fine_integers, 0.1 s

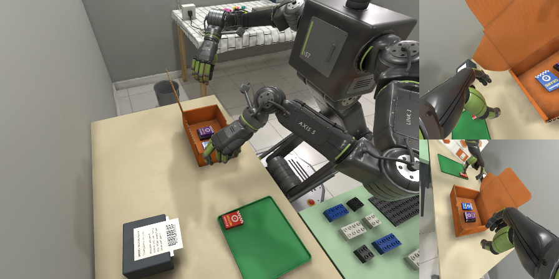R 436 -170 954, 9 11 -99, 65 75 14, 30, tips 15 24 125, 21 69 125, 4 69 126, -12 70 122, -27 72 109. L 506 179 903, 0 0 -100, -100 2 0, 67, tips 15 -6 124, 24 -87 125, 7 -88 125, -10 -41 66, -21 -39 60. Base. Camera 683 554 1415, -23 -65 -73, -94 33 1
43598,-17027,95381,10766,28926,2076,3029,1511,2411,12473,2120,6946,12540,429,6934,12554,-1235,6993,12163,-2750,7207,10906,50608,17930,90325,-21965,22386,-1,6674,1519,-595,12432,2352,-8742,12525,673,-8796,12516,-961,-4051,6587,-2105,-3933,5961,0,0,0

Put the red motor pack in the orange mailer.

43592,-16987,95364,10766,28930,2070,2993,1517,2414,12477,2116,6912,12545,426,6933,12556,-1240,7018,12168,-2745,7173,10905,51671,23776,90089,-21984,22377,9,6696,1523,-514,12429,2350,-8806,12524,667,-8833,12516,-963,-4052,6586,-2084,-3934,5976,5,9,0
